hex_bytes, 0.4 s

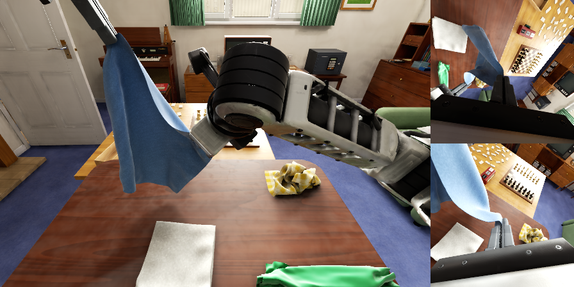R 5 201 329, -13 68 72, 71 -45 55, 2. L -179 34 373, 19 89 42, -12 -40 91, 2. Base. Head 0 34. Camera 1292, 0 57 82, 100 0 0

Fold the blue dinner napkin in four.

8DF8DD73E90C71A55FF7999D7758208087E98F4F69800800800800800
